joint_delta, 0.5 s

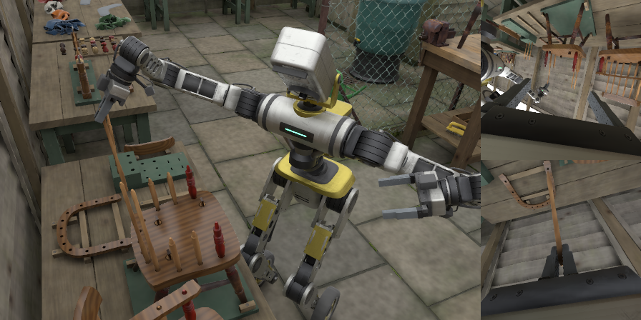R joints 120 58 -82 86 74 -106 51, 506 -410 547, 48 -30 -83, 52 85 0, 9. L joints 130 122 -94 122 148 -84 -48, 254 328 474, 38 -86 -34, 91 41 0, 110. Torso joints 311. Base. Camera 1049 451 1089, -67 -47 -58, -59 81 3

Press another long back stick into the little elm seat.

R478253472321486533580491 L500501499500500500498500
